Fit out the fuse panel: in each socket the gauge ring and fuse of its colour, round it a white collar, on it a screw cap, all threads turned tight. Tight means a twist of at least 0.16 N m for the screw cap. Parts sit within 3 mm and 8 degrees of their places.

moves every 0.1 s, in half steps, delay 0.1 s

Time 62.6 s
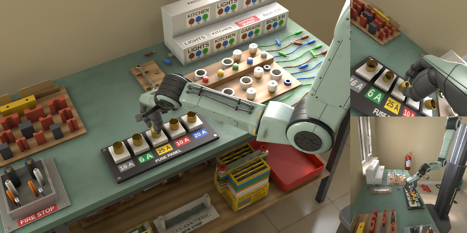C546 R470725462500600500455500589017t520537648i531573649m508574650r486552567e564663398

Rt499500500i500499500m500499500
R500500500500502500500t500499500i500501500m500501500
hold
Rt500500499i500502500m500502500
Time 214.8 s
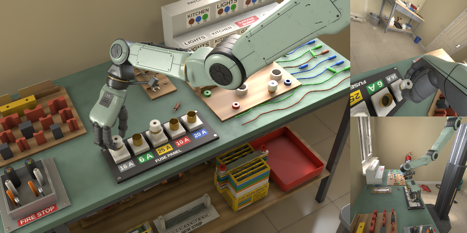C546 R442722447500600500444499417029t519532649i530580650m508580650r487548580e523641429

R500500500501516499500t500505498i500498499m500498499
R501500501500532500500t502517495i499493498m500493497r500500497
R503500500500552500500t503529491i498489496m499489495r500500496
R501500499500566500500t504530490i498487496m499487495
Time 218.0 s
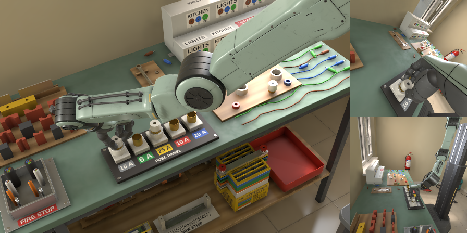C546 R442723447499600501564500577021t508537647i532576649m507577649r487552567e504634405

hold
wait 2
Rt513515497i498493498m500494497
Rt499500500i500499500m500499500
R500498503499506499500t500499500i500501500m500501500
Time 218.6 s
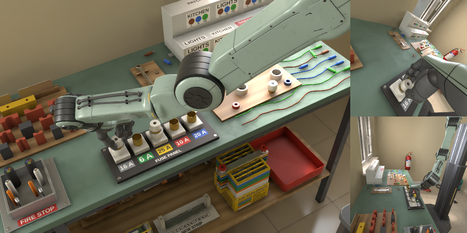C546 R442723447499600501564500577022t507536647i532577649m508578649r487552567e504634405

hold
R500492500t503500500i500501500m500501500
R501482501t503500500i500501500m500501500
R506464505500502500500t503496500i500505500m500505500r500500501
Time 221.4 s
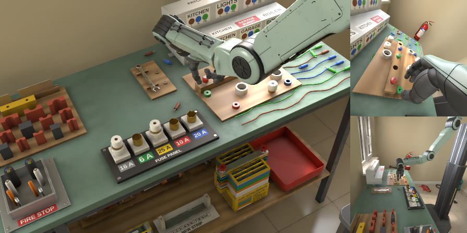C546 R513722511500600500598500517035t519529649i531583650m508583649r487549580e538646437

hold
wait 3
R501498499
hold
hold
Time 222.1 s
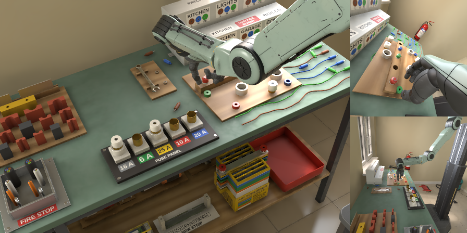C546 R513722510500600500598500517035t519529649i531583650m508583649r487549580e538646436

hold
R500508500t501501500i500499500m500501500
R499516499t501505499i500497499m500499500r500500499
R500530497t500502500i500498500r500499500
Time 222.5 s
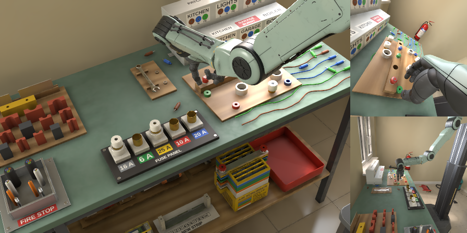C546 R513724510500600500598500517034t520530649i531582650m508583649r487549580e537645437

R500540497t500502500m500499500
R499544499t500506499i499497499m500498499r500500498
R499542501t500499500i500499500m500501500r500501500
R500534500t500498500i500501500m500499500r500500501
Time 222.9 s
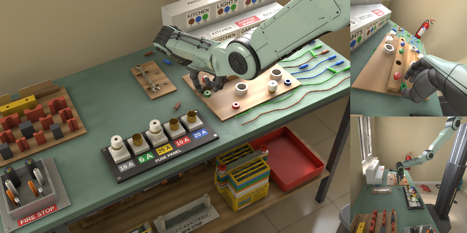C546 R513733510500600500598500517027t520534648i530579649m508582649r487549579e535642440

R500520500
R501508499i500501500
hold
hold
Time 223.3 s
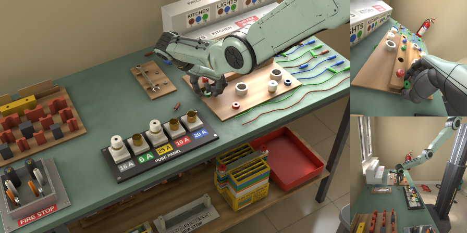C546 R513736510500600500598500517031t519531648i531581650m508581649r487548580e534641441

hold
Rt500501500i500499500
Rt500504500i500495500m500496500
R500500500
Rt500504500i500495500
Rt500503500i500495500m500496500
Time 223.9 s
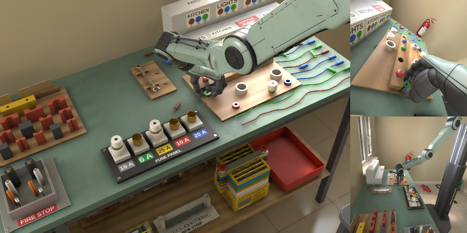C546 R513736510500600500598500517024t520535648i531577650m508578649r487548580e534641441

Rt500503500i500495500
Rt500498500i500501500m500496501
Ri500501500m500496501
Rm500496500
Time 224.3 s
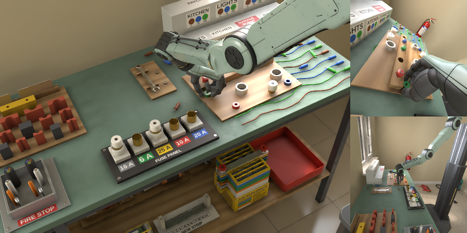C546 R513736510500600500598500517021t519534649i531575650m508574650r487548580e534641441

Rm500494500
Rt500501500i500498500m500499500
Rt500506499i499497499m500499499r500500498
R500498500r500500496
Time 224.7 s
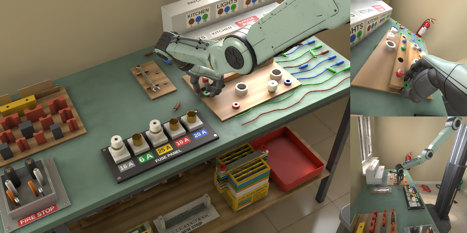C546 R513736510500600500598500517020t519533649i531575650m508570650r487548580e534641441

R500490500t500506499i500497499m500498499
R500480500t500506499m500497499r500500496
R500464500t501507498i500496499m500496498r500500497
R500450500r500500497
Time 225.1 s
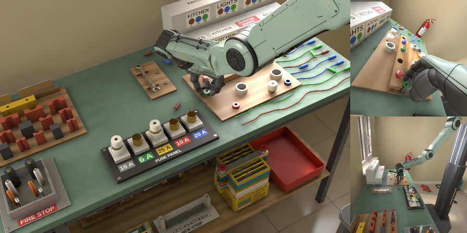C546 R513733510500600500598500517018t519535648i531574650m508571650r487548575e536644438

R500456500t501507498m500496498r500500497
R501474499t501509498i499496499r500501497
R500488500m500495498r500501497
Rt500507499i499497499m500497499r500501497
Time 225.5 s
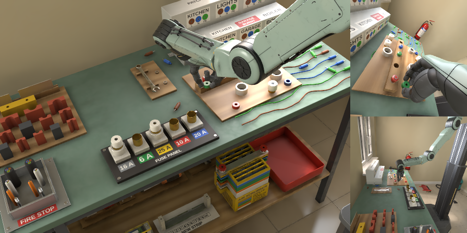C546 R513724510500600501598500517018t520535648i531573650m508571650r487549571e538646436

R500500500r500501498
Rr500502498
R500498500
R499492499500498500500
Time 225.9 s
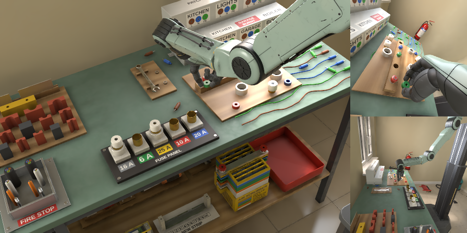C546 R513724510500600500598500517018t519535649i531573650m508571650r487551568e538646436

R494484495500494500500
R484462485500486500500
R474440475500476500500
R461432463500462500500
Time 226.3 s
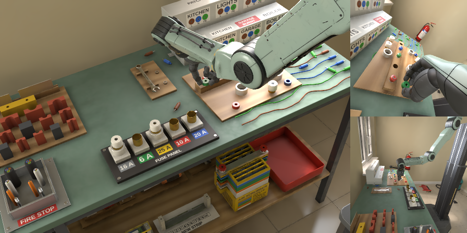C546 R511718508500600500597500525018t519535649i531573650m508571650r487551568e540649431

R447438451499452499500t501509498i499496499m499496498
R440458444499446499500t501510498m499495498
R436478440500440500500
R434492439500438500500i500495499
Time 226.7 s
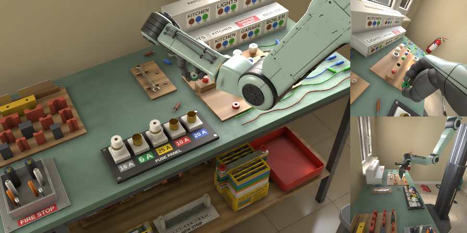C546 R499706496500600500581500559017t520536649i530574650m508570650r487551568e543655418

R433498437499438501500
R433500437499438501500
R434502439499438501500
R433502440499438501500
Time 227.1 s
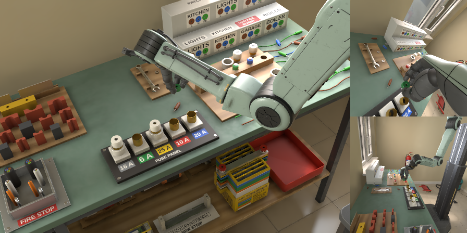C546 R485706482501600500545500589017t519536649i531573650m508570650r487551568e548659408

R433500440500438503500
R434500439500438503500
R434502439499438501500
R436506440499442501500
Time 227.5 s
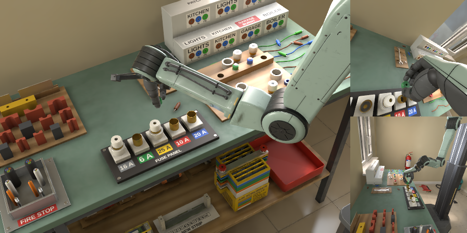C546 R471706468501600500499500600017t519536649i531573650m508570650r487551568e553661402

R439514445499446501500
R449534455499454501500
R463552466499464501500
R477558478500478503500
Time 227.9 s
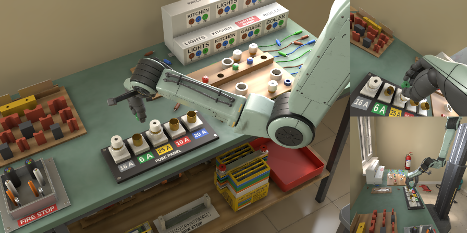C546 R459711457501600500462500592017t519536649i531573650m508570650r487551568e554661400

R487554488500488503500
R496538496
R500520500
R501508501499500501500t500508497m500497499
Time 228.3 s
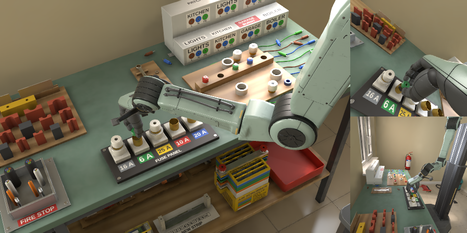C546 R456721455501600500454500589017t519536649i531573650m508570650r487551568e555661400

Rt500507498i499497499
R500500500
hold
hold
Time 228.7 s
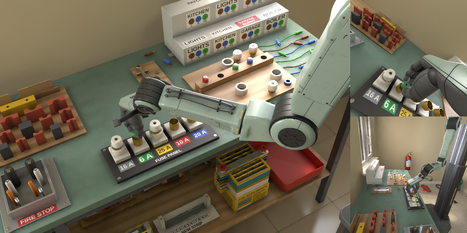C546 R456721455500600500454500589017t519535648i531573650m508571650r487551568e555661400

R500504500
R501508501
R501512501
R500516500
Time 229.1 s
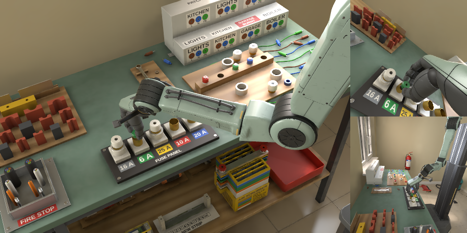C546 R456723455500600500454500589018t519535648i531573650m508571650r487551568e555661400

R499514501
R500508500
hold
R500502500
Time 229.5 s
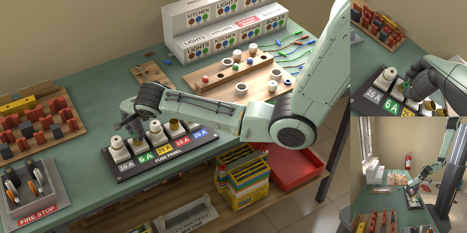C546 R456725455500600500454500589018t519535648i531573650m508570650r487551568e555661400

hold
hold
Rt501509498i499496499
Rt501510497i499495498
hold
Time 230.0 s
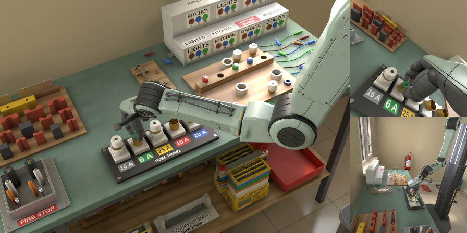C546 R456725455500600500454500589017t519535648i531573650m508570649r487551568e554661400

hold
Rt501505499i500498499m500498499
Rt500500501i500500501m500499500
Rt500499500m500501500
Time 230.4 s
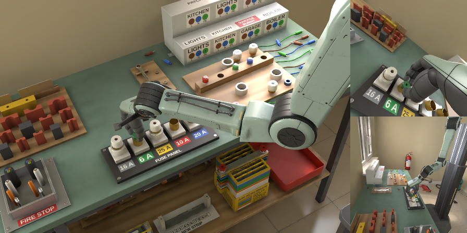C546 R456725455500600500454500589018t519534649i531574650m508570649r487551568e554661400

R500502500500502500500i500501500
Rt500500499m500502500
R500500500t500499500i500502500m500503501
R501494501t500496500i500505500m500507501r500500501
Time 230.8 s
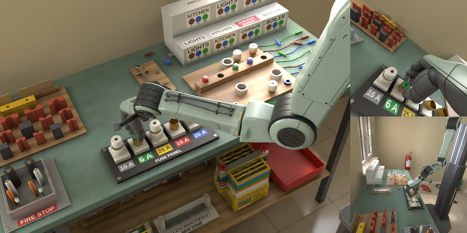C546 R456725455500600500455500589021t519533648i531575650m508571649r487551568e554661400

R503484503500498500500i500506500m500512501r500498505
R507464507t500498500m500508500r500499506
R516444515t500501500m500503500r500499507
R534432531r500499506
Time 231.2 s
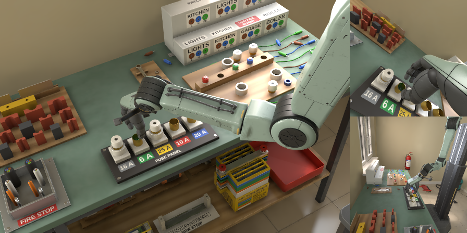C546 R458717457500600500454500589032t519530648i531581650m508582650r487550574e556661400

R551434548r500499505
R569452564r500499503
R583474578500502500500m501500500
R592490583
